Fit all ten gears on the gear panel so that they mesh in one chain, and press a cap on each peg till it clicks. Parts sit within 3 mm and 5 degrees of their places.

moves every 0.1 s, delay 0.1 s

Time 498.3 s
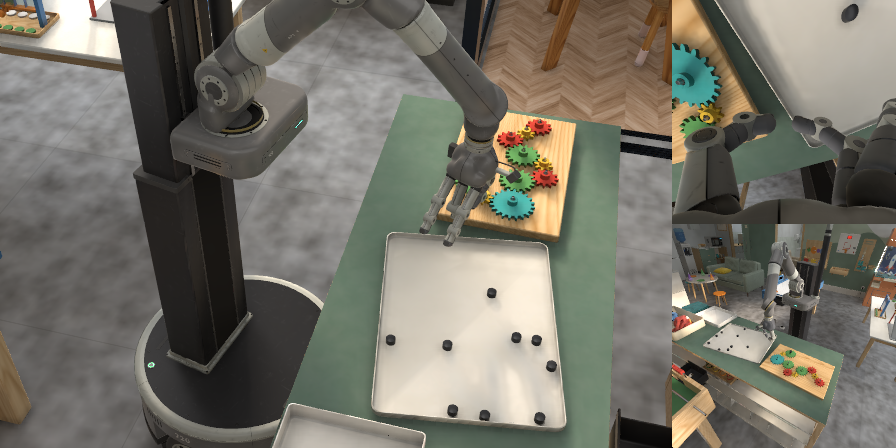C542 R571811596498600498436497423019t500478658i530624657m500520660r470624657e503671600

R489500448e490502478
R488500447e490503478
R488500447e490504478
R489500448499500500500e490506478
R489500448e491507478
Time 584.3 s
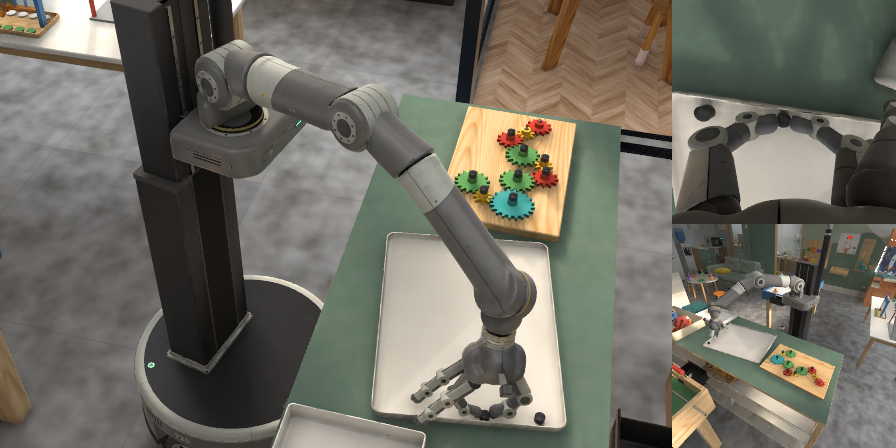C542 R568833483496598479400496500013t500481658i530624657m500517661r470624657e512721564

Ri500494505m500494497r500494505
Rt500502499i500494505r500492506
R500500501t500503499i500495504r500492506
R500495501i500494504r500493505e496495498
R500487500i500494505r500495504
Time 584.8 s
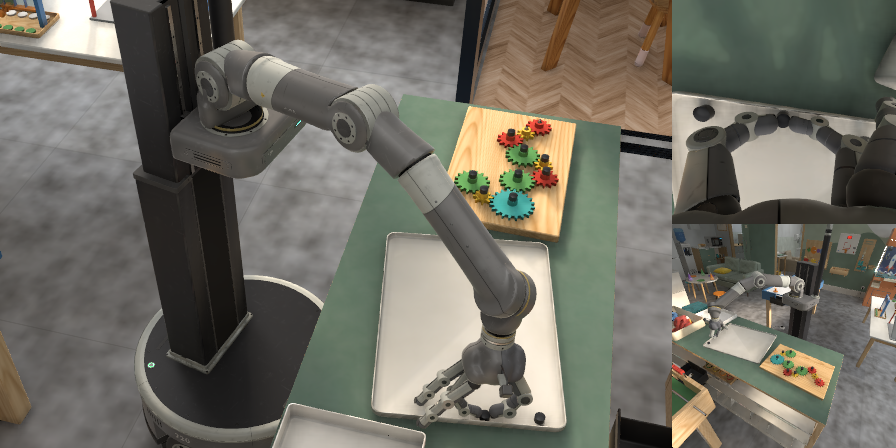C542 R568833484496598479400496500013t500480658i530617662m500516660r470616664e511721563

R500474500i500495504m500495498r500494504
R502466505500499500500t500504498i500495504m500494498r500493504
R505462517500496500500i500492505m500493497r500492505
R507463530500495500500t500505498i500492505m500492497r500493504
R510470541500493500500i500492505r500493504
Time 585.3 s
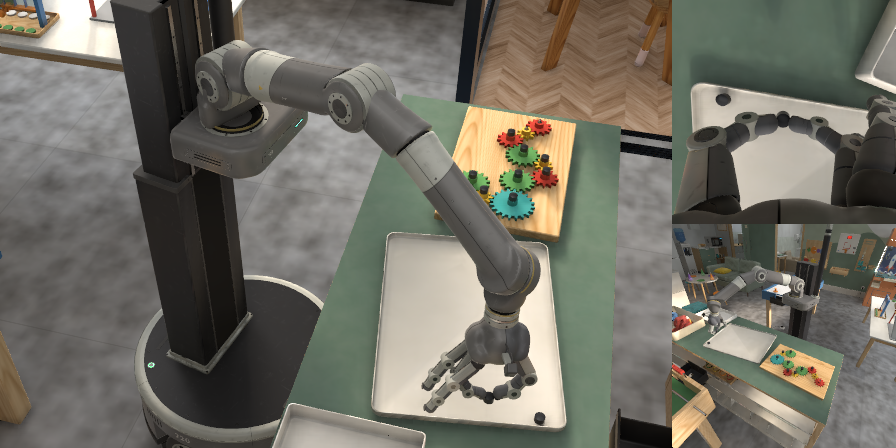C542 R570817488498598479400497497012t500480658i530608669m500516660r470606670e510704569

R512480549500492501500i500492505r500492504
R513490552501491501500i500492504m500492496r500493504
R513495553501491501500
R513498553500491500500e500479522
R513499553500491500500i500497501r500498501
